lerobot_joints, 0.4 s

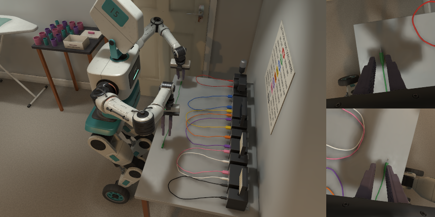R joints 102 37 -101 124 -87 99 -9, 353 -194 110, 2 -30 -95, -100 -8 0, 23. L joints 110 74 -121 127 -104 90 -38, 347 391 60, 1 29 -96, 100 -3 0, 23. Torso joints 285. Base. Camera 539 -1124 1159, -16 72 -68, 98 19 -2
{"right_j1.pos": 101.9, "right_j2.pos": 37.1, "right_j3.pos": -101.1, "right_j4.pos": 124.1, "right_j5.pos": -86.9, "right_j6.pos": 98.6, "right_j7.pos": -9.1, "right_grip.pos": 18, "left_j1.pos": 109.9, "left_j2.pos": 74.2, "left_j3.pos": -121.1, "left_j4.pos": 127.2, "left_j5.pos": -103.6, "left_j6.pos": 90.4, "left_j7.pos": -38.5, "left_grip.pos": 18, "t1.pos": 284.9, "forward.pos": 0.0, "left.pos": 0.0, "turn_left.pos": 0.0}

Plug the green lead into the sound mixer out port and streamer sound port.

{"right_j1.pos": 97.0, "right_j2.pos": 37.8, "right_j3.pos": -105.4, "right_j4.pos": 126.6, "right_j5.pos": -92.0, "right_j6.pos": 95.2, "right_j7.pos": -0.4, "right_grip.pos": 18, "left_j1.pos": 110.0, "left_j2.pos": 74.2, "left_j3.pos": -121.1, "left_j4.pos": 127.3, "left_j5.pos": -103.6, "left_j6.pos": 90.5, "left_j7.pos": -38.5, "left_grip.pos": 18, "t1.pos": 284.6, "forward.pos": 0.1, "left.pos": 0.0, "turn_left.pos": 0.0}
